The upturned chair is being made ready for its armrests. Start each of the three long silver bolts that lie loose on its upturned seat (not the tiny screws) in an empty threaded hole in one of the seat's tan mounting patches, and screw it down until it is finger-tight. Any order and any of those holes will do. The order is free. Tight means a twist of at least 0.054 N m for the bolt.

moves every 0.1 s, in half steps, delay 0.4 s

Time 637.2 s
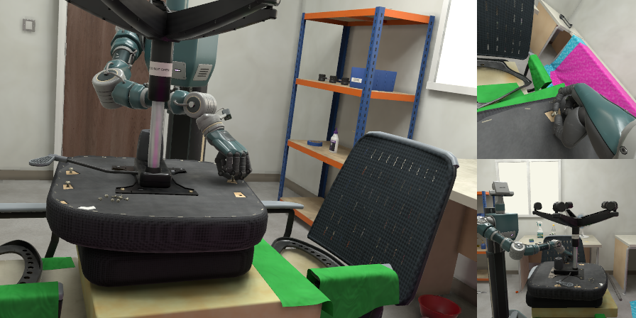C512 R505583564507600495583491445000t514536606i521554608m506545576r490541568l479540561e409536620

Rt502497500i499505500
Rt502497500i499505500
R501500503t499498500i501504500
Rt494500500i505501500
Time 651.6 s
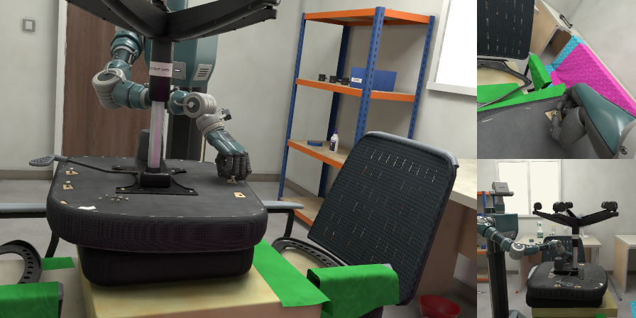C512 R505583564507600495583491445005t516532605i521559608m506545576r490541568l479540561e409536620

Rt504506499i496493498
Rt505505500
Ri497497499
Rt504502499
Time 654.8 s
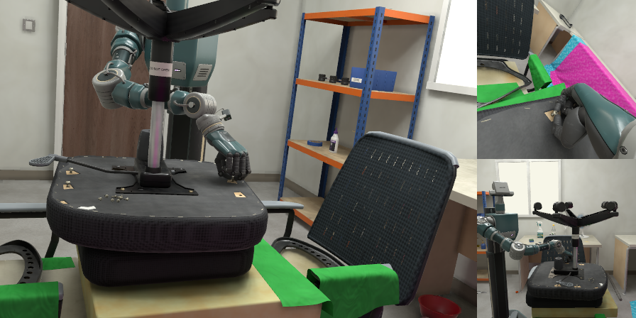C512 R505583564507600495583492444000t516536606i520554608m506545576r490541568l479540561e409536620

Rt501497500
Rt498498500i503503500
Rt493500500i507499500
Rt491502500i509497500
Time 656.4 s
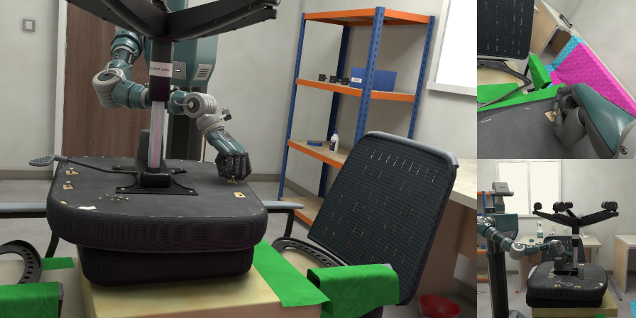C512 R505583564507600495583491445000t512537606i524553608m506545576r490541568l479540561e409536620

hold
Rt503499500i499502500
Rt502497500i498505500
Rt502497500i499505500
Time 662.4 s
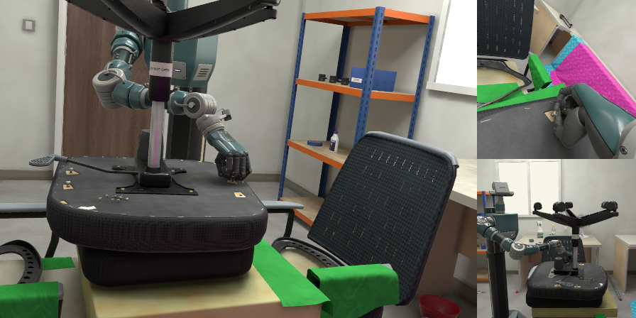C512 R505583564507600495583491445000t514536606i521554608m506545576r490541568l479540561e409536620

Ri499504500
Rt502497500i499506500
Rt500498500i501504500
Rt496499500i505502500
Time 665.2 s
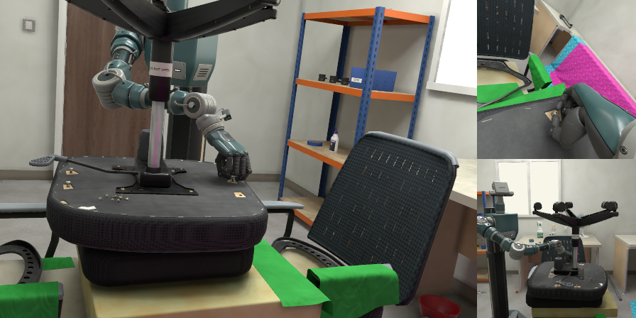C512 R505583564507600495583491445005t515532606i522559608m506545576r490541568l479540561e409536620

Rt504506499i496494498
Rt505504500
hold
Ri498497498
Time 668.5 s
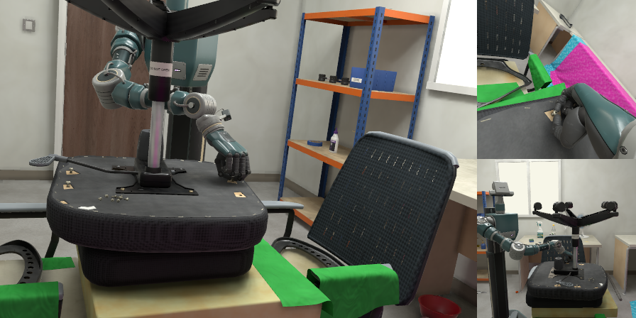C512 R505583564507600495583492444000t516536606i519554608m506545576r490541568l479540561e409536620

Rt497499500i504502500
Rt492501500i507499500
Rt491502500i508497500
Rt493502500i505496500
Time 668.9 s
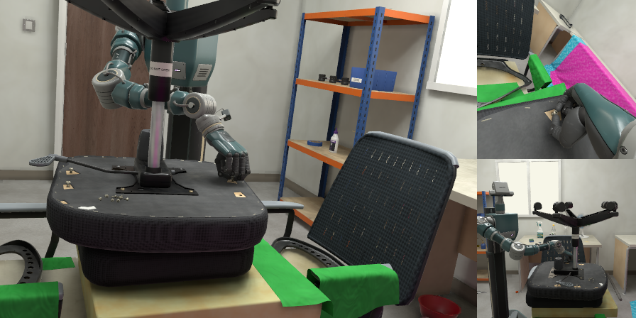C512 R505583564507600495583491445005t518532605i518559608m506545576r490541568l479540561e409536620

Rt498503500i501495500
Rt503505499i498494499
Rt505506499i496494498
hold
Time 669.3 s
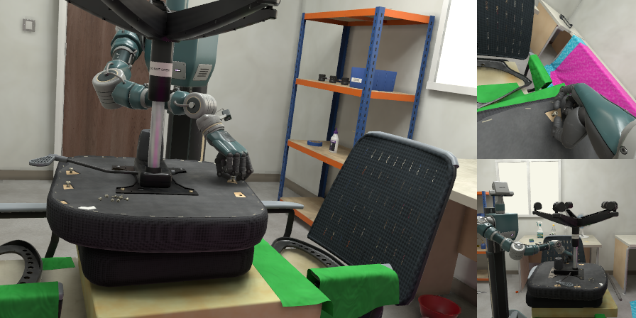C512 R505583564507600495583491445003t510534606i526557608m506545576r490541568l479540561e409536620

Rt503502500
Rt504502499i498497498
Rt505501499i497498498
Ri496498498
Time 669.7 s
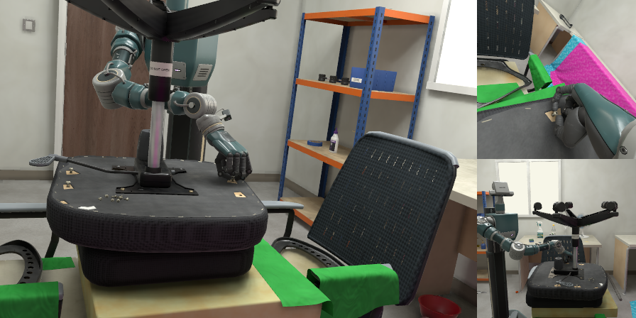C512 R505583564507600495583491445000t511538606i525552608m506545576r490541568l479540561e409536620

Rt505501498
Rt505502498i497497498
Rt505503499
Ri499497499
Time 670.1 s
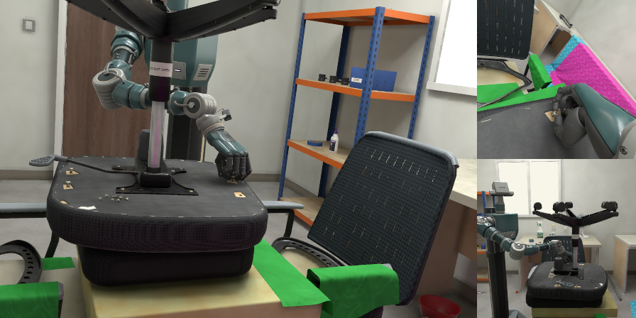C512 R505583564507600495583491445000t513537606i523553608m506545576r490541568l479540561e409536620

Rt503498500i500502500
Rt502497500i499505500
Ri499506500
R501500503t498498500i502504500
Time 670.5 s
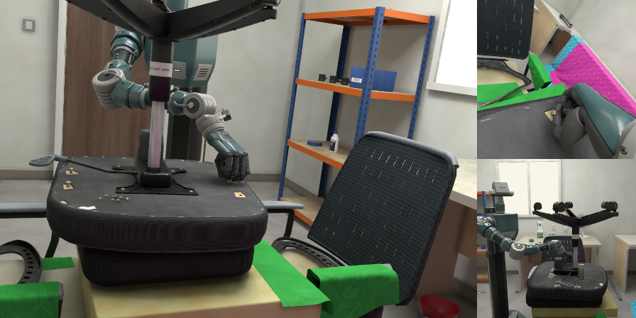C512 R505583564507600495583491444000t516535606i519554608m506545576r490541568l479540561e409536620

Rt494500500i506500500
Rt491501500i509497500
Rt492502500
R499498502t496503500i502496500
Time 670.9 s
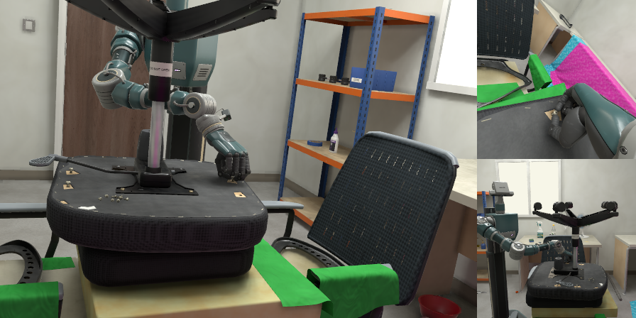C512 R505583564507600495583491445005t518532606i519559608m506545576r490541568l479540561e409536620

Rt501505499i498494499
Rt504506499i496493499
Rt505505499i497495498
Ri497497498
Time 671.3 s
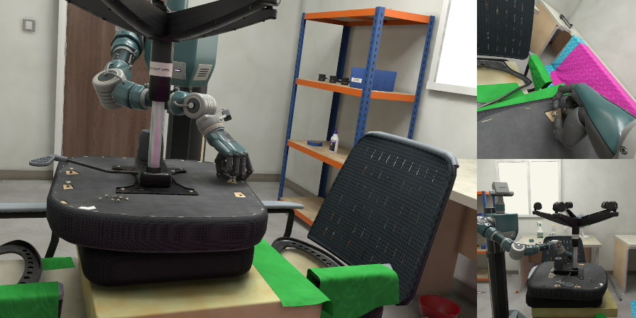C512 R505583564507600495583491445003t509533606i527557608m506545576r490541568l479540561e409536620

Rt503502499
Rt504501499
Rt504501499i497497498
Rt505501499i497498498
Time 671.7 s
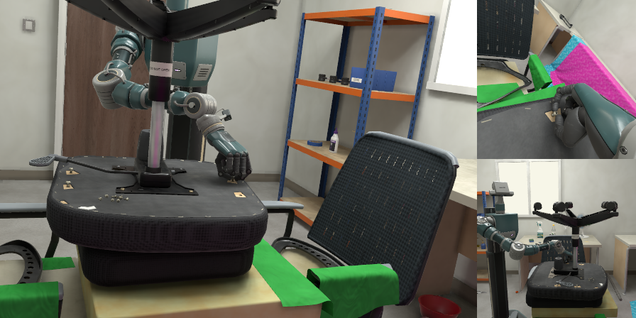C512 R505583564507600495583491445000t511538606i525552608m506545576r490541568l479540561e409536620

Rt505502498i496498498
Rt505502498
Rt505503499
Rt503498500i500501500
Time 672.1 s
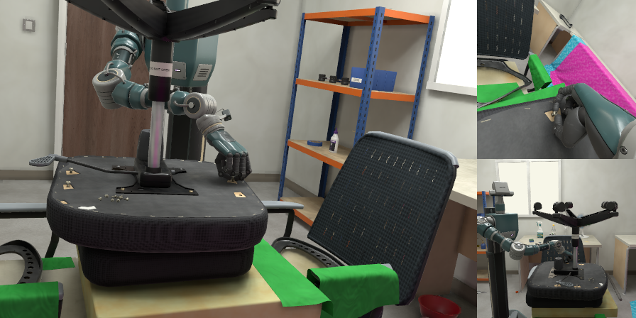C512 R505583564507600495583491445000t513536606i522553608m506545576r490541568l479540561e409536620

Ri499504500
Rt501497500i499506500
Rt499498500i501504500
Rt496499500i505502500
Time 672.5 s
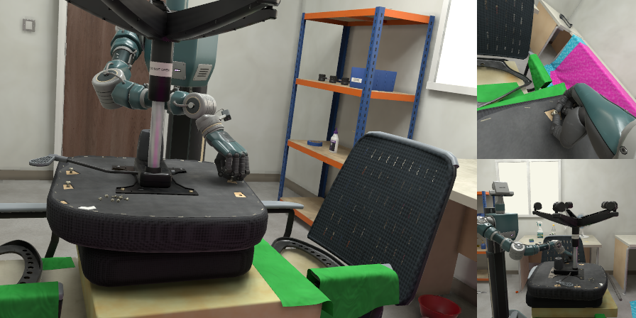C512 R505583564507600495583491444000t517535606i519554608m506545576r490541568l479540561e409536620

Rt492501500i508498500
Rt491502500i508497500
Rt494503500i504496500
Rt499504499i499495499
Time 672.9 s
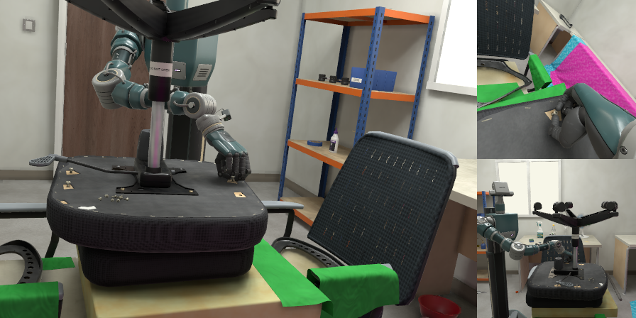C512 R505583564507600495583491445005t517532606i519559608m506545576r490541568l479540561e409536620

Rt503506499i496493499
Rt505506499i496494499
Rt504503500
R499500502
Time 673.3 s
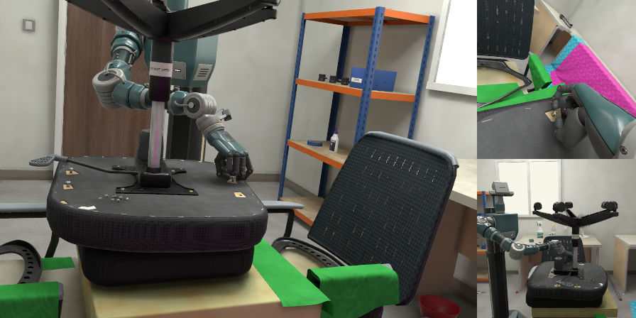C512 R505583564507600495583491445001t508534606i527556608m506545576r490541568l479540561e409536620

Rt504501499i498497498
Rt504501499i497498498
Rt505501499i496498498
Rt505501499
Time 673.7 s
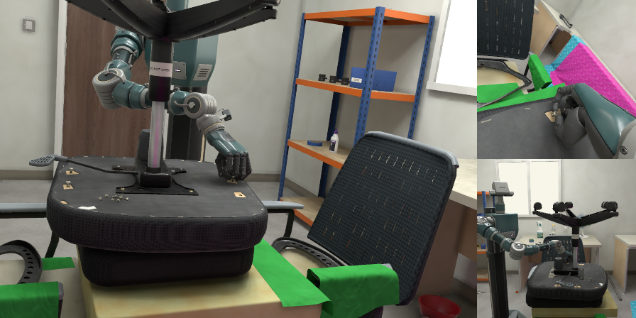C512 R505583564507600495583491445000t511538606i524552609m506545576r490541568l479540561e409536620

Rt506502498i498498498
hold
hold
Rt502501499i499499499
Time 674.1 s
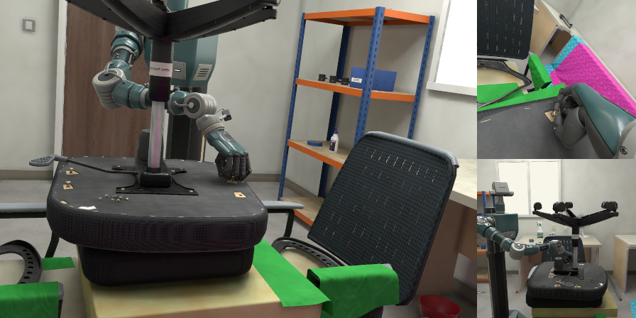C512 R505583564507600495583491445000t514536606i521553608m506545576r490541568l479540561e409536620

Rt502499500i499503500
Rt502496500i499506500
R503498503
hold
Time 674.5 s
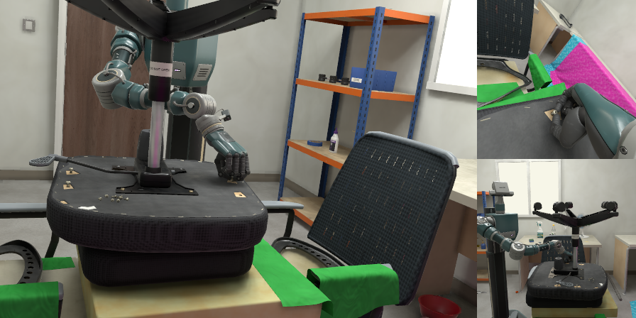C512 R505583564507600495583492444000t517536605i519554608m506545576r490541568l479540561e409536620

Rt500499500
Rt499500500
Rt500501500
Rt500500501i500501500m500499499r500500499
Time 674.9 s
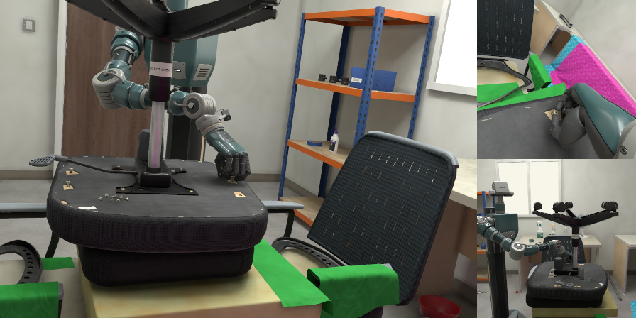C512 R505583564507600495583491445005t518532605i518559608m506545576r490541568l479540561e409536620

Rt500500501i500502500r500499499l500499499
Rt499500501m500499498
R498500504i499502500r500499499
R500500504r500500499
R500500506
R500498504
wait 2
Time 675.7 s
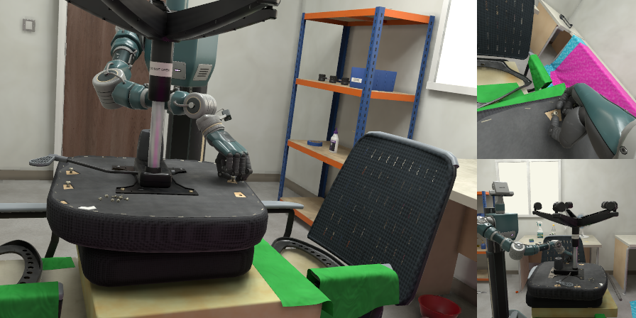C512 R505583564507600495583491445007t517532607i518562608m506544574r490540566l478539560e409537620

Rt500505500i500495500
hold
Rt500503500i500495500
Rt501498499i501495500
Ri501495500
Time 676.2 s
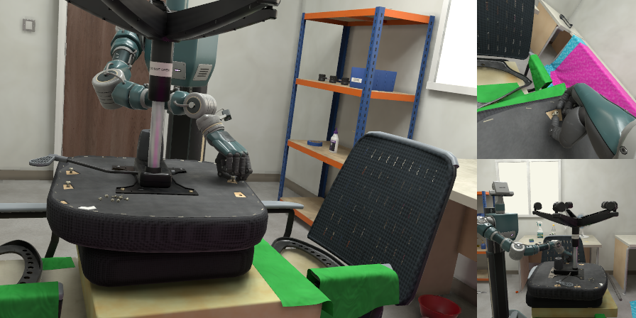C512 R505583564507600495583491445004t517533607i518560608m506544574r490540566l478539560e409537620

Ri501495499
Rt500502499i500498498m500500499r500500499l501500499
Rm500500497r500500497l501500498
Rt500504499i500498499l501500497
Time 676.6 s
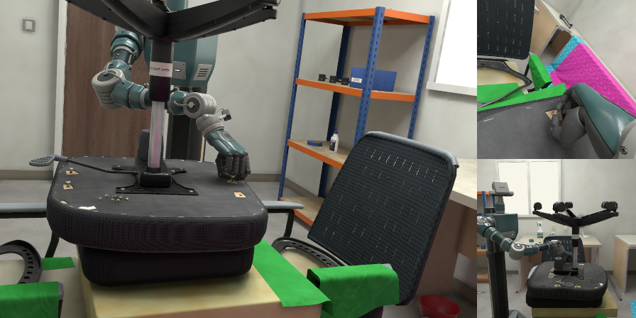C512 R505583564507600495583491445003t518532607i519556609m506544574r490540566l478539560e409537620

Rm500500497r500500497
Rt500502499m500500497l500501498
Ri501497498r500501498
Rm500500498l500501499
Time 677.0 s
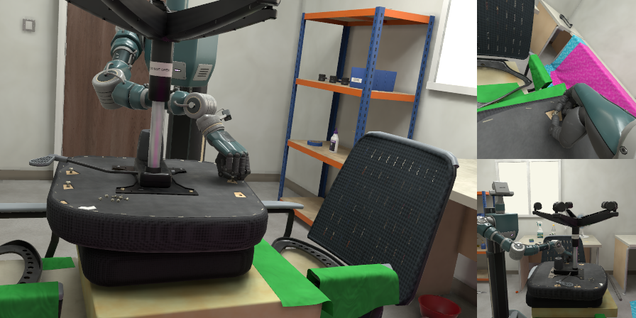C512 R505583564507600495583491445001t518534606i519555608m506544572r490540564l479539558e409537620

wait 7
Rt500502499i500499499m500500501r500500501l500500501
Rt500499500i500504500m500500502r500500502l500500502
Rt500498500i501505500m500500503r500500503
Rt497498500i503503500m500500503r500500503l500500502
Rt494500500i506500500m500500503l500500502
Rt492501500i507497500r500500502
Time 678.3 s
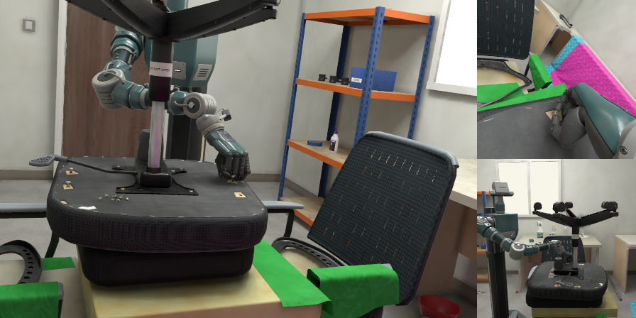C512 R505583564507600495583491445001t518534606i519556608m506544569r490541562l478540556e409537620

Rt494502500m500501502r500500502l501500502
Rt498503499i502496499
Rt502505499i498494499
Rt504506499i496493499m500500501r500500501
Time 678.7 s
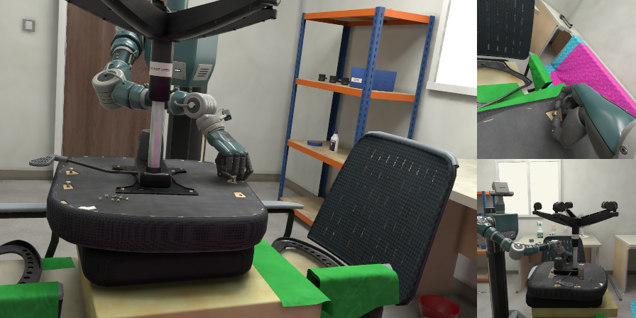C512 R505583564507600495583491445004t512533606i525558608m506544573r490541565l478540559e409537620

Rt504504500i496495499l500500501
Rm500500501
Rt504503499
Rt504502498i497498498
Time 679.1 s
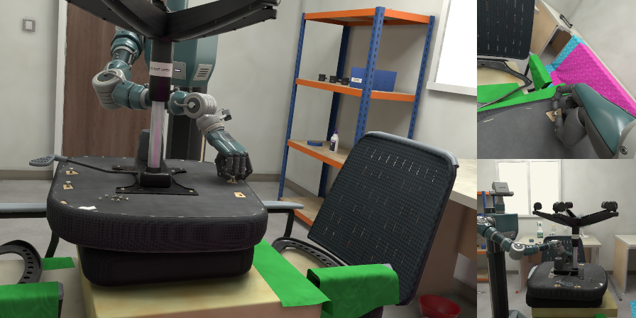C512 R505583564507600495583491445000t511537606i526553608m506545574r490541567l479540560e409537620

Rt505502498m500500501
Rt506502498i497498498r500500501
Ri497497498
Rt505504498
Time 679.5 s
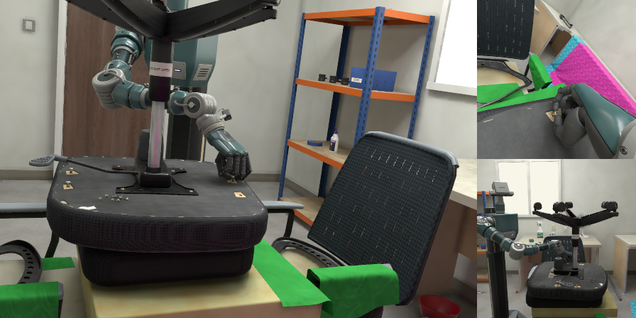C512 R505583564507600495583491445000t513536606i523554608m506545575r490541568l479540561e409537620

hold
Rt502499500i500501500
Rt502498500i500504500
Rt502497500i500505500
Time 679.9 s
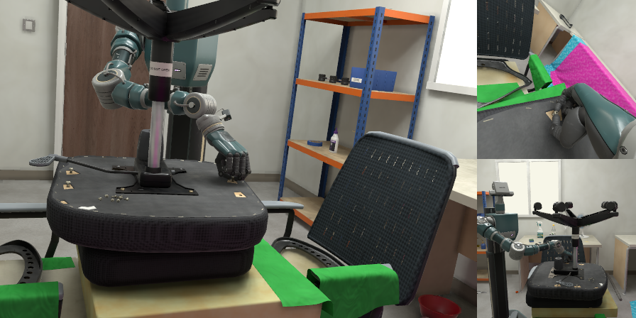C512 R505583564507600495583491445000t517535606i519555608m506545576r490541568l479540561e409537620

Rt499498500i501504500
Rt494500500i504501500
Rt490501500i507498500
Rt491502500i508497500
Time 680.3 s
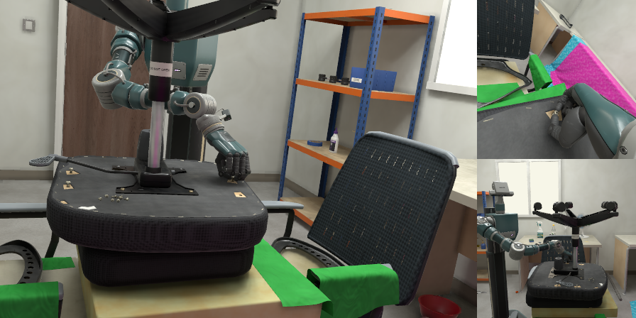C512 R505583564507600495583491445005t520532606i519559608m506545576r490541569l479540561e409537620

Rt495503499i504496499
Rt500504500i499495499
Rt503506499i496493498
Rt505505499
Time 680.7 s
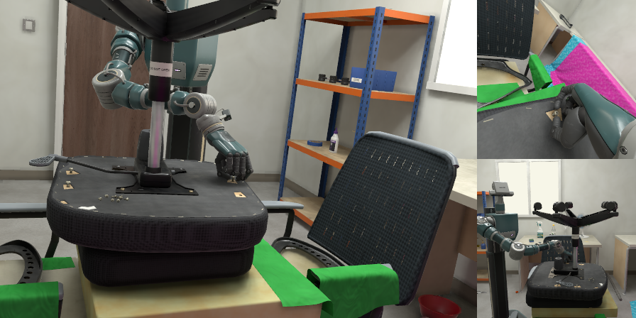C512 R505583564507600495583491445004t511533606i526558608m506545576r490541569l479540561e409537620

hold
Ri498497499
Rt504502499
Rt505502499i497497498
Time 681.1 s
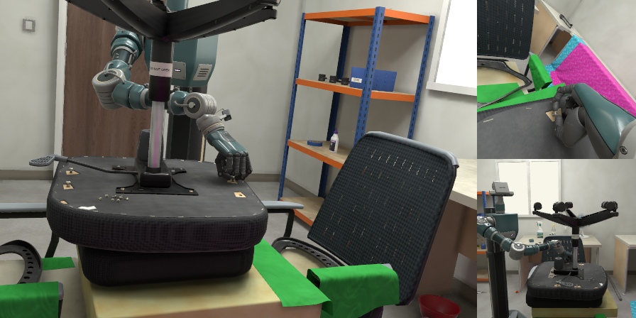C512 R505583564507600495583491445000t511537606i525553608m506545576r490541569l479540561e409537620

Ri496497498
Rt505503498i496497498
Rt505503498
Rt505504498i499497498
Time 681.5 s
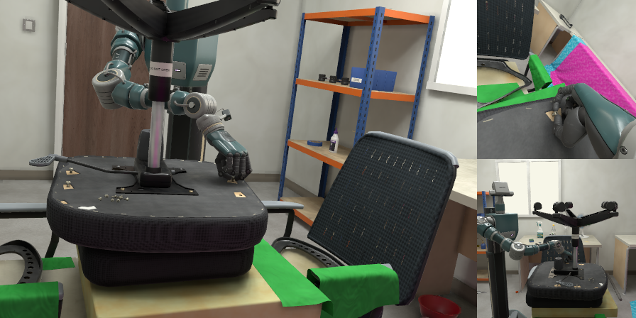C512 R505583564507600495583491445000t513536607i524554608m506545576r490541569l479540561e409537620

Rt503500500i499501500
Rt502499500i499503500
Rt502498499i499505499
Rt501498499i500504499
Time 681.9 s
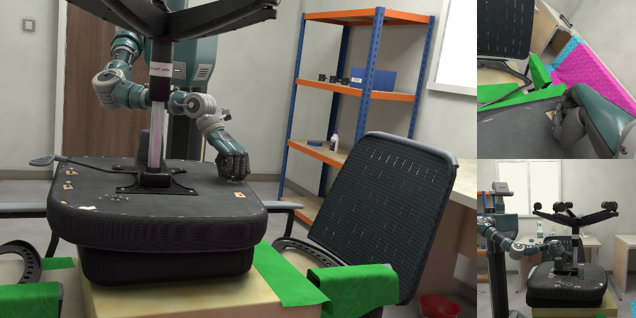C512 R505583564507600495583491445000t518534607i519555608m506545576r490541569l479540561e409537620

Rt496499500i503502500
Rt492500500i507499500
Rt490502500i509497500
Ri506496500
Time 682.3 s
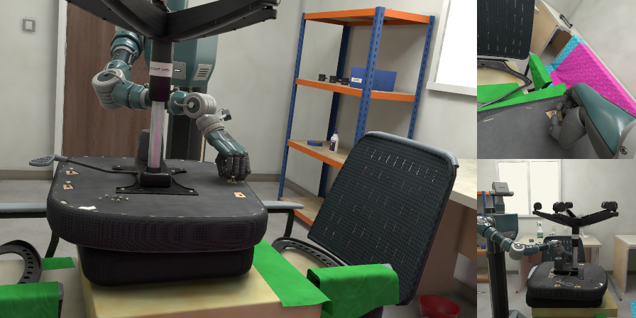C512 R505583564507600495583491445005t520532606i518559608m506545576r490541569l479540561e409537620

Rt498503500i501495500
Rt502505499i497494499
Rt504506499i496494498
Rt504504499
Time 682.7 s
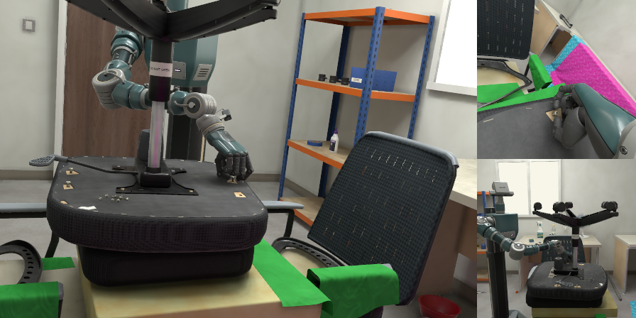C512 R505583564507600495583491445003t510533606i527557608m506545576r490541569l479540561e409537620

hold
Rt504502499i497497498
Rt505502499i497498498
Rt505502499i496498498
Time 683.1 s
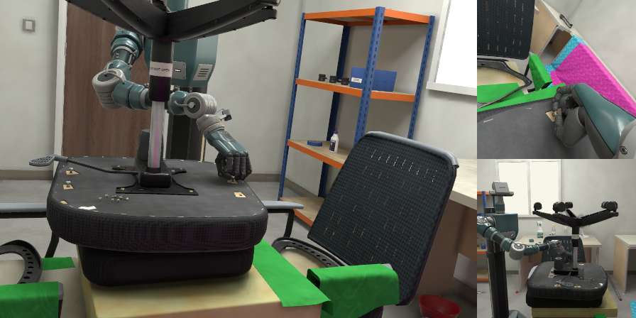C512 R505583564507600495583491445000t512537606i525553608m506545576r490541569l479540561e409537620

Rt505503498
Rt505503498i497497498
Rt505503498
hold
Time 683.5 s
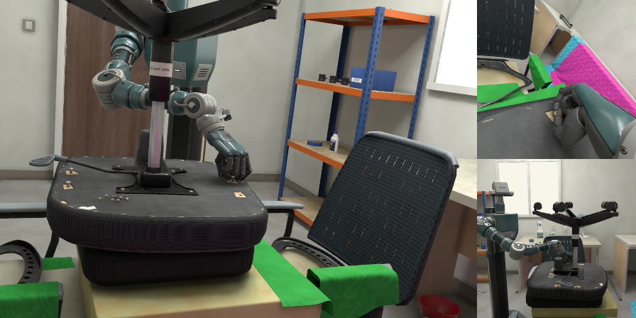C512 R505583564507600495583491445000t514536606i522554608m506545576r490541569l479540561e409537620

Rt502499500i499501500
Rt502498500i500505500
Rt501497500i499505500
Rt498498500i502503500
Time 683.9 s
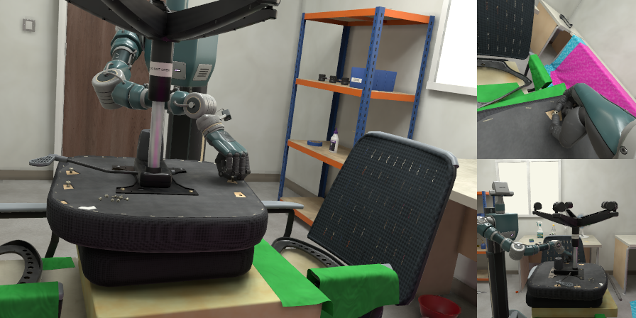C512 R505583564507600495583491445000t519535606i519555608m506545576r490541569l479540561e409537620

Rt493500500i505500500
Rt490502500i508498500
Rt491502500i507497500
Rt496503500i503496500
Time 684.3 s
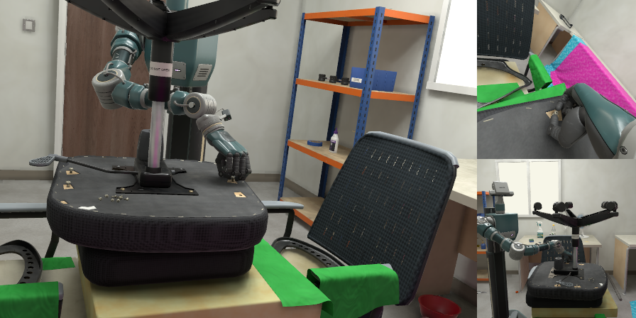C512 R505583564507600495583491445006t519532606i519559608m506545576r490541569l479540561e409537620

Rt501504499i499494499
Rt504506499i496493498
Rt505505499
hold
